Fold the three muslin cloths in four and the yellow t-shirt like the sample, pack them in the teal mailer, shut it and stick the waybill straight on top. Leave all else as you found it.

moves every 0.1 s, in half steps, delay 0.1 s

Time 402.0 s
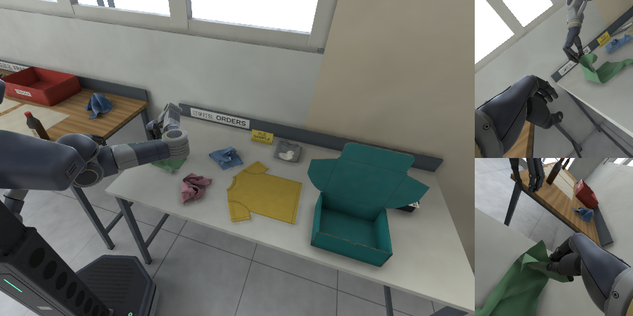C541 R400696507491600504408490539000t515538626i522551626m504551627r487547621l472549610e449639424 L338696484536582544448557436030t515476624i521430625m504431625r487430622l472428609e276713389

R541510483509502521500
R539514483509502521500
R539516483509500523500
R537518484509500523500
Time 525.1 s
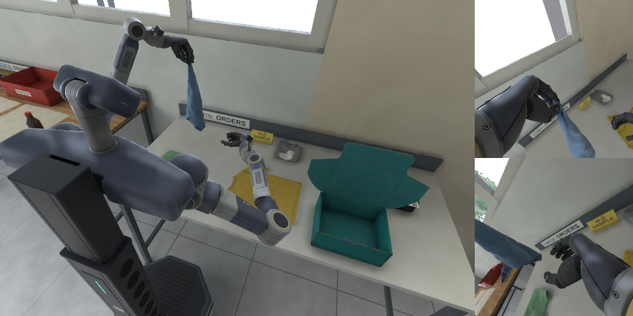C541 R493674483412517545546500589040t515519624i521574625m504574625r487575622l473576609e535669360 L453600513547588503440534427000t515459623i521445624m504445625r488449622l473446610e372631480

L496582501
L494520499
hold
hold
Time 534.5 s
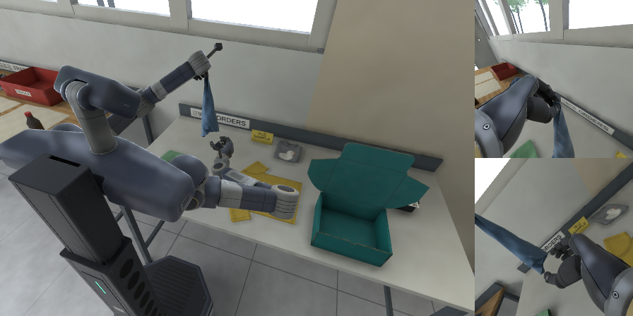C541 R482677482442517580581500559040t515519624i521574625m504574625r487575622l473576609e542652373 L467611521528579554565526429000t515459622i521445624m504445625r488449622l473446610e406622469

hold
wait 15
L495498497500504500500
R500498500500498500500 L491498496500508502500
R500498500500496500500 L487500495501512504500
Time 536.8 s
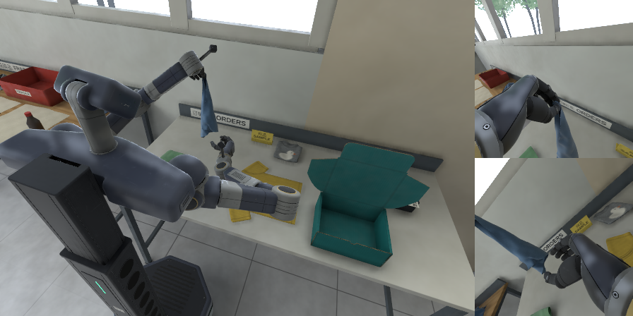C541 R483676482438517577578500563040t515519624i521574625m504574625r487575622l473576609e542651371 L465611520533580550553529420000t515459622i521445624m504445625r488449622l473446610e400625472

R502496502500492500500 L482498492499524506500
R502496502500492500500 L481498490499524506500
R502496502500492500500 L483498489501524506500
R502498502500492500500 L484498491501524506500
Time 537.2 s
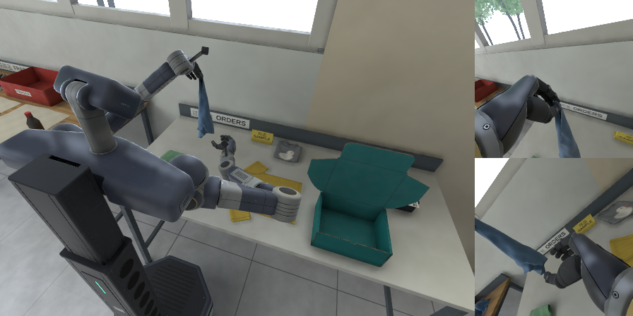C541 R484676483434518573574500567040t515519624i521574625m504574625r487575622l473576609e542649369 L462611518537582544536532412000t515459622i521445624m504445625r488449622l473446610e392628476

R502498500500490500500 L482498492499524506500
R502496500500490500500 L482498492499524506500e465508510
R502496502500492500500 L484498491501524506500e463506508
R500496502500492500500 L484498491501524506500e467510507
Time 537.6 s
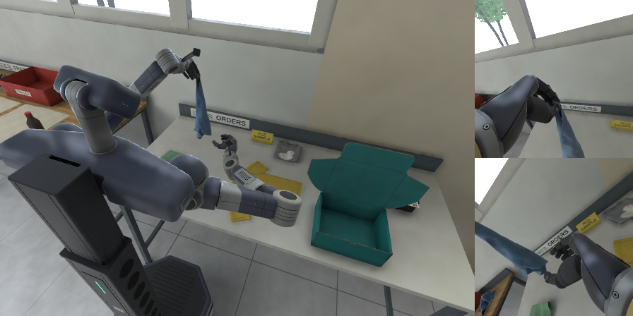C541 R485675483428518567568500573040t515519624i521574625m504574625r487575622l473576609e541651365 L458611516541584537515534407000t515459622i521445624m504445625r488449622l473446610e383631479

R500496502500492500500 L484498491501524506500e471514506
R500498502500492500500 L484498491501524506500e475514506
R500498502500492500500 L484498491499524506500
R500496502502492500500 L483498489499524506500
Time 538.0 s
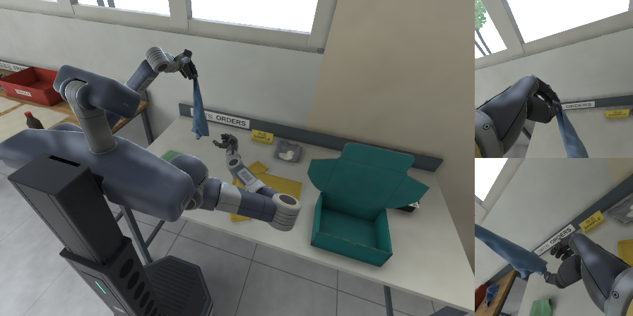C541 R485675484424517563564501577040t515519624i521574625m504574625r487575622l473576609e541653364 L456611515543585531499535406000t515459622i521445624m504445625r488449622l473446610e378633480

R500498502500492500500 L485498489501524506500
R500498502500492500500 L486498491501524506500
R500496502500490500500 L486498491501524506500
R500496502500492500500 L486498491501524506500
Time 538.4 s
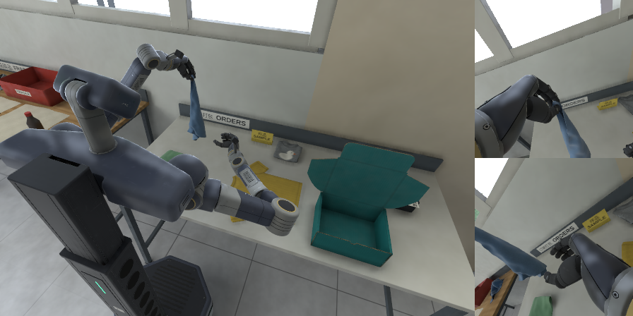C541 R485674484420517557558501581040t515519624i521574625m504574625r487575622l473576609e539659362 L453611512543587523477535409000t515459622i521445624m504445625r488449622l473446610e373636481

R500498502500492498500 L485498489501524506500
R500498502500492500500 L485498489503524505500
R500498502500492500500 L485500489505524505500
R500496502502492500500 L487500487505524505500
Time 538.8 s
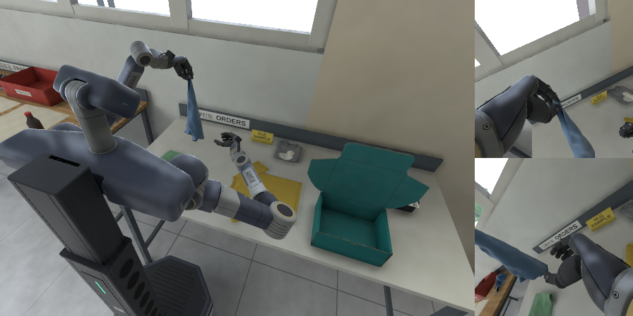C541 R486674485417517553554501584040t515519624i521574625m504574625r487575622l473576609e538662362 L451611510543589517462535415000t515459622i521445624m504445625r488449622l473446610e371637481

R500498502502490500500 L487498487506522507500
R500498500500490500500 L487498487506522507500
R500498502500492500500 L487500487503524505500e484504500
R498498502500492500500 L485500489503524505500
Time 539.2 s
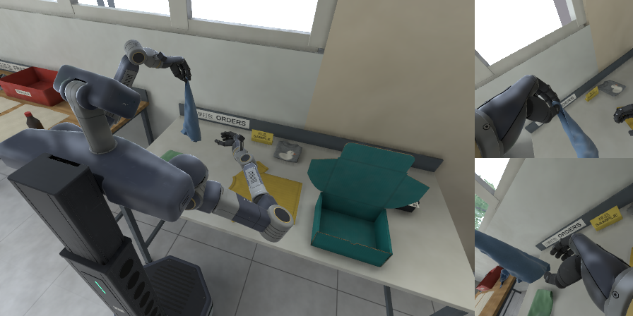C541 R486674485413517547548500588040t515519624i521574625m504574625r487575622l473576609e536667362 L448611508541590514446536424000t515459622i521445624m504445625r488449622l473446610e368639481

R498498502500492500500 L485500489505524505500
R498498502500492500500 L487502487505524505500
R500498502500492500500 L487502487506524507500
R500498502500492500500 L487502487506524507500
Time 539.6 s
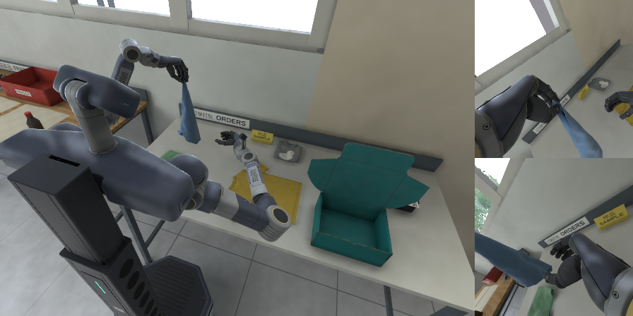C541 R486674486410517541542500591040t515519624i521574625m504574625r487575622l473576609e535670364 L445612505538592509429536439000t515459622i521445624m504445625r488449622l473446610e365641481

R500498502500492500500 L487500487505522505500
R497498503500492500500 L487500487505522505500
R498498502500492500500 L489500486506524507500
R497500503500490500500 L489502486504524507500
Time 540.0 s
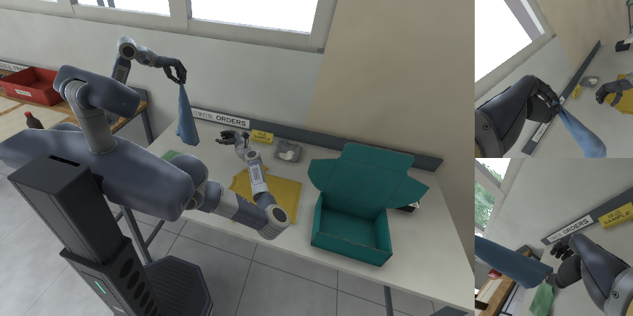C541 R486674487408517536537501593040t515519624i521574625m504574625r487575622l473576609e535671366 L443612503536593507420535452000t515459622i521445624m504445625r488449622l473446610e364641481

R497498505500490500500 L489500486506524507500
R497498505500492500500 L489500488505524505500
R495498503502492498500 L489500488505524505500
R495500503502492500500 L491502488506524507500
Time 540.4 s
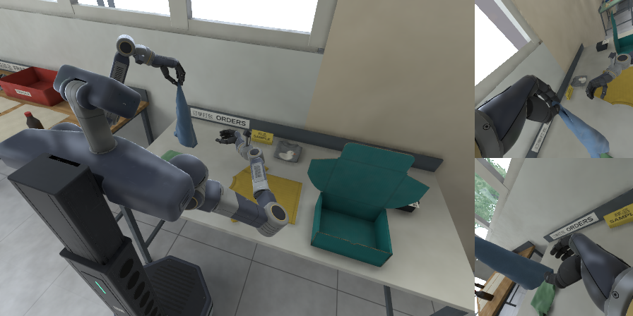C541 R486674488406517530530501595040t515519624i521574625m504574625r487575622l473576609e534672369 L441613500533594504411532469000t515459622i521445624m504445625r488449622l473446610e365641481

R495500503500492500500 L491502488506522507500
R495498503500492500500 L491502488505522505500
R493496506500492500500 L491500488505524505500
R491498506500492500500 L491500488505524503500
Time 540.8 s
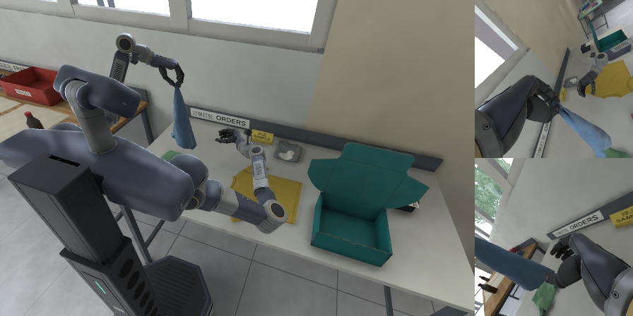C541 R485674489404517524524500597040t515519624i521574625m504574625r487575622l473576609e534673373 L439614498529596503405529487000t515459622i521445624m504445625r488449622l473446610e366640481

R493498504500492500500 L492500490506524501500
R493500504500492500500 L492502490506524501500
R491500504500492500500 L492502490506524501500e500498500
R491498506500492500500 L492502490508522498500e490496500
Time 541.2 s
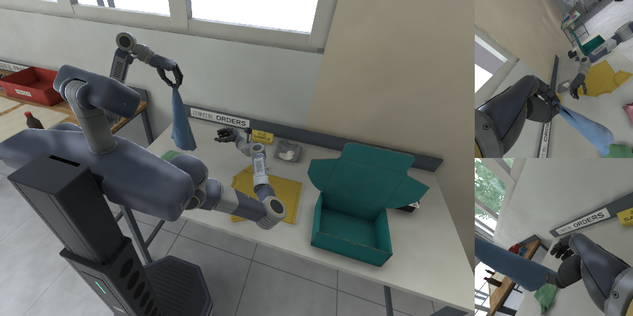C541 R483674490403517518518500598040t515519624i521574625m504574625r487575622l473576609e534673377 L438614496528596503404528506000t515459622i521445624m504445625r488449622l473446610e367640481

R489498506500490500500 L490500490508522498500e482492500
R489498506500492500500 L490500490506524499500e490492500
R489498506500492500500 L492500490506524499500e491494498
R489498505500492500500 L494502489506524499500e489492498
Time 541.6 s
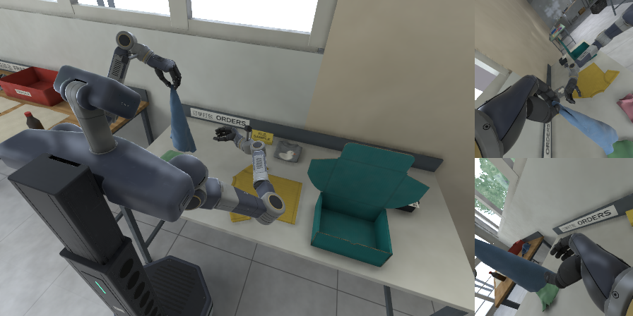C541 R481674491402517511511500599040t515519624i521574625m504574625r487575622l473576609e534673381 L436614494530595502407528524000t515459622i521445624m504445625r488449622l473446610e365638481

R491498504500492500500e493504524 L494502489506524499500e494490499
R489498505500492500500e491510524 L492502490508524498500e496490499
R489500506500492500500e491508526 L492500492508524498500e492486500
R487500507502492498500e491502526 L494500491506524499500e489482498
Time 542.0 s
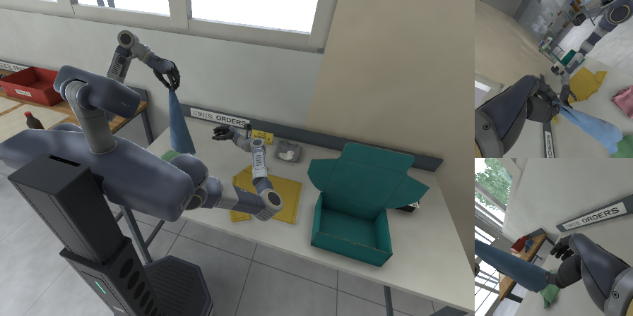C541 R479674493402517505505501600040t515519624i521574625m504574625r487575622l473576609e532673386 L435615492531595502414527542000t515459622i521445624m504445625r488449622l473446610e363636481

R487500507500492498500 L494502489506524499500e494482499
R487498505500492500500 L494502489508524500500e502484500
R489498505500492500500 L494500491508524500500e502486498
R489498506500490500500 L496500491506524499500e500482498
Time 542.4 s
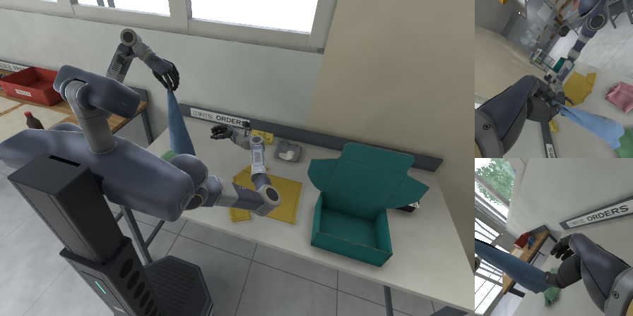C541 R477674494402517498498500600040t515519624i521574625m504574625r487575622l473576609e531673390 L434616491532595502423524559000t515459622i521445624m504445625r488449622l473446610e361633480

R487498507500490500500 L494502491506522499500e493480497
R487498505500492500500 L494502493506520499500e495480497
R489498505500494500500 L495500495506518499500e497480497
R493498504 L497500495504514499500
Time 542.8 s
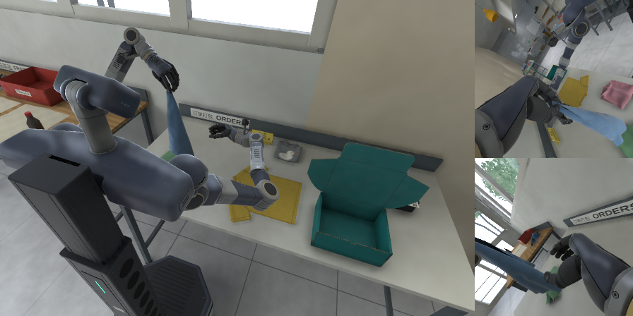C541 R474674496402517491491501600040t515519624i521574625m504574625r487575622l473576609e530672396 L433616489533594501435522573000t515459622i521445624m504445625r488449622l473446610e360627479

R496500501502498500500e490506512 L497500495502510500500e500488498
R498500498e492508508
hold
hold
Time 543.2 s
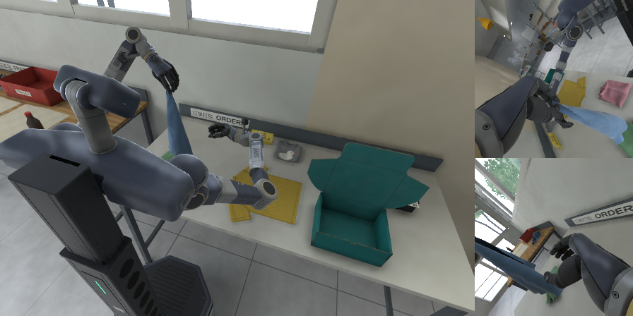C541 R474674496402517490490500600040t515519624i521574625m504574625r487575622l473576609e529673397 L433616489533594500439521576000t515459622i521445624m504445625r488449622l473446610e359626479

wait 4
L499498496502500500500
hold
hold
hold
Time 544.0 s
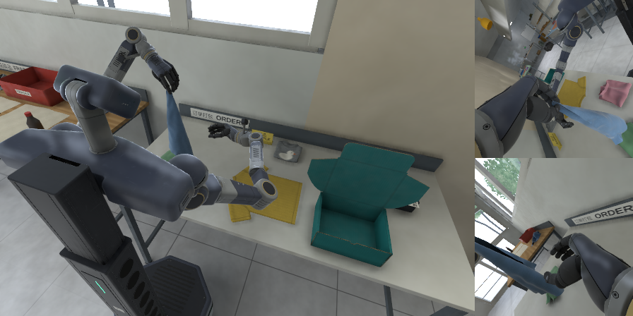C541 R474674496402517490490500600040t515519624i521574625m504574625r487575622l473576609e529673397 L433616489533594501439521576000t515459622i521445624m504445625r488449622l473446610e359626479

hold
hold
hold
hold
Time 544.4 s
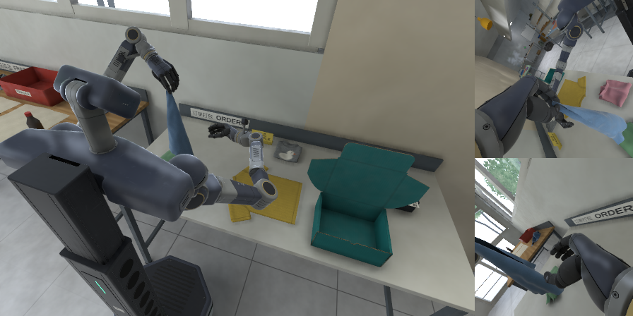C541 R474674496402517490490500600040t515519624i521574625m504574625r487575622l473576609e529673397 L433616489533594501439521576000t515459622i521445624m504445625r488449622l473446610e359626479

hold
hold
hold
hold
